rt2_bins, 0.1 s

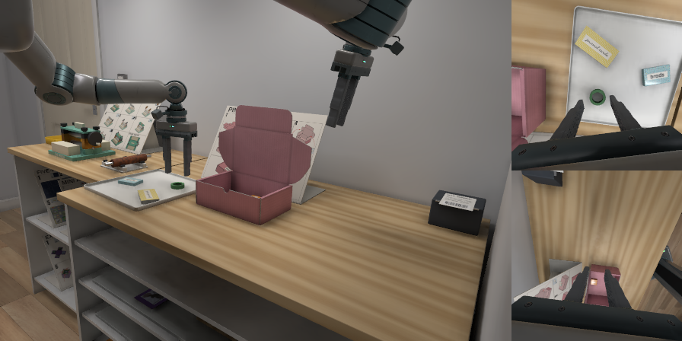R 740 -227 277, -2 21 -98, -99 -11 0, 37. L 611 274 63, 0 0 -100, -36 93 0, 62. Base. Camera -37 -671 375, 71 65 -26, 68 -73 4

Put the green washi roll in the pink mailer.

0 128 128 128 128 128 128 181 128 127 128 128 128 128 130 128 128 128
